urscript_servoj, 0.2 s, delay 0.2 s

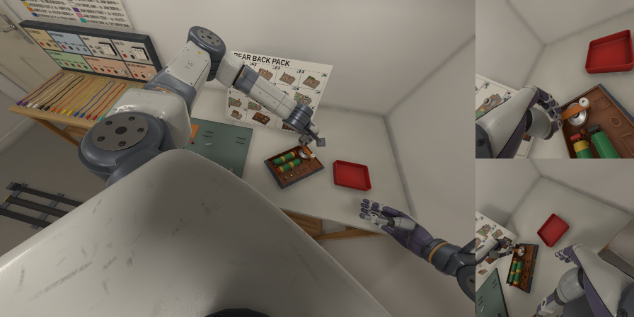R joints 46 69 -70 120 -98 35 -92, 443 -135 146, -18 89 -41, 79 -11 -60, 96, tips 15 -12 123, 21 106 124, 4 106 125, -13 107 122, -28 104 102. L joints 83 42 -112 103 39 -49 73, 572 149 67, 0 1 -100, -97 22 1, 8, tips 16 -35 124, 24 -58 125, 5 -58 125, -9 -40 59, -21 -40 53. Torso joints 756. Base. Head 47 60. Camera 95 49 630, 33 36 -87, 74 -68 0
servoj([0.8106, 1.2031, -1.2213, 2.1018, -1.7149, 0.6055, -1.6087]) # right
rq_move(0) # right
set_thumb([0.015, -0.012, 0.123]) # right
set_index([0.021, 0.106, 0.124]) # right
set_middle([0.004, 0.106, 0.125]) # right
set_ring([-0.013, 0.107, 0.122]) # right
set_little([-0.028, 0.104, 0.102]) # right
servoj([1.4514, 0.7348, -1.9487, 1.8017, 0.6836, -0.8498, 1.2805]) # left
rq_move(234) # left
set_thumb([0.016, -0.035, 0.124]) # left
set_index([0.024, -0.058, 0.125]) # left
set_middle([0.005, -0.058, 0.125]) # left
set_ring([-0.009, -0.040, 0.059]) # left
set_little([-0.021, -0.040, 0.053]) # left
set_torso([0.756])
set_base([0.000, 0.000, 0.0000])
set_head([0.8264, 1.0553])

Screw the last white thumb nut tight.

servoj([0.8116, 1.2050, -1.2205, 2.1027, -1.7120, 0.6060, -1.6105]) # right
servoj([1.5623, 0.7490, -2.0895, 1.7290, 0.9711, -0.5062, 0.7723]) # left
rq_move(255) # left
set_thumb([0.014, -0.047, 0.120]) # left
set_index([0.023, -0.053, 0.123]) # left
set_middle([0.006, -0.050, 0.122]) # left
set_ring([-0.010, -0.041, 0.056]) # left
set_little([-0.021, -0.040, 0.052]) # left
set_base([0.000, 0.000, 0.0002])
